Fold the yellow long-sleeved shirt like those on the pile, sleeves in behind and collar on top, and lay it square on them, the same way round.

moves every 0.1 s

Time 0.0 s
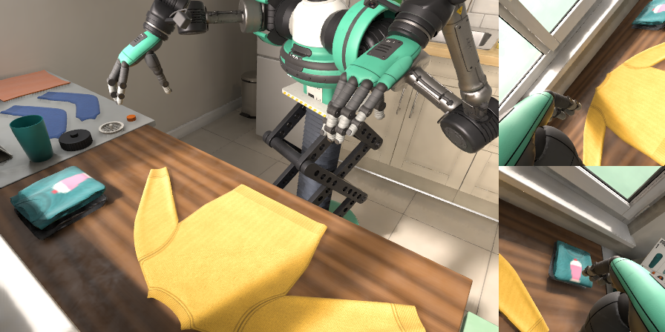C535 R436573430500600499414500449096t515488623i521606624m504606625r487607622l472604602e452550525 L542559368500600499587500550096t515512623i521394624m504394625r487393622l472396602e614576396

hold
hold
R502501499499499499500
R505502496497498497500
R508503493495497494500e499502502
R511505491493496492500e498502505
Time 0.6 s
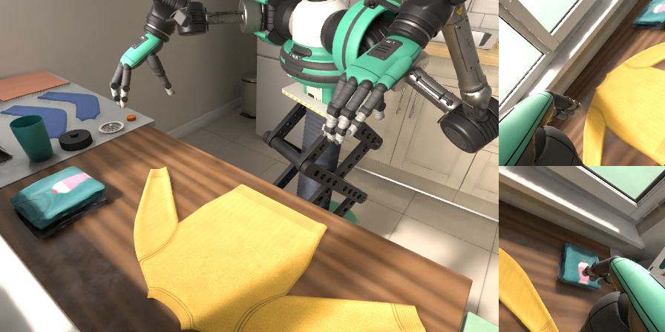C535 R439575428506600494416502446096t515488623i521606624m504606625r487607622l472604602e452551526 L542560368500600499587500550096t515512623i521394624m504394625r487393622l472396602e614576396

R515505489492496490500e499504504
R519505487490495487500e499507504
R522502485487495485500e498507507
R524501484485495482500e497508508
R527497484483495479500e497508509
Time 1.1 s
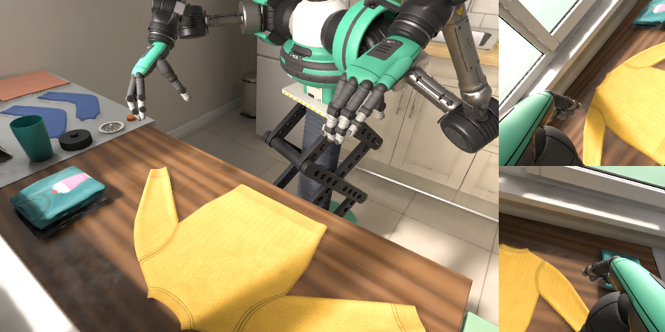C535 R451576419535590475423512437096t515488623i521606624m504606625r487607622l472604602e451554529 L542560368500600499587500550096t515512623i521394624m504394625r487393622l472396602e614576396

R529491484482496477500e498510510
R529484485480498474500e498511511
R528479487479499471500e498513512
R524472489478500468500e498513513
R516464492477503465500e499513514
